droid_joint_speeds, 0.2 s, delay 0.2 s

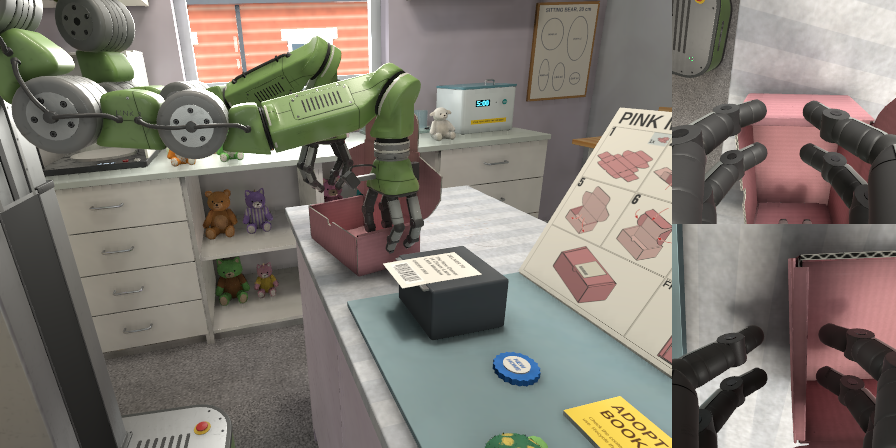R joints -3 24 45 31 44 -126 -60, 629 -171 912, 0 0 -100, -30 95 0, 39, tips 19 -22 146, 18 33 146, -18 33 146, -18 -22 146. L joints -19 3 73 34 56 -143 -87, 538 41 970, 0 0 -100, 95 30 0, 26, tips 19 21 146, 18 -21 147, -18 -21 146, -18 21 147. Torso joints 735. Base. Camera 441 -850 1208, 12 93 -35, 99 -14 -5

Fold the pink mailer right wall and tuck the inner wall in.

[-0.15, -0.12, 0.26, -0.05, 0.12, -0.17, 0.26, 0.74, 0.000, 0.000, 0.000, 0.000, -0.014, 0.001, 0.000, -0.014, 0.001, 0.000, 0.000, 0.000, 0.00, 0.00, 0.00, 0.00, 0.00, 0.00, 0.00, 0.80, 0.000, 0.000, 0.000, 0.000, 0.000, 0.000, 0.000, 0.000, 0.000, 0.000, 0.000, 0.000, 0.000, 0.000, 0.000, 0.00]
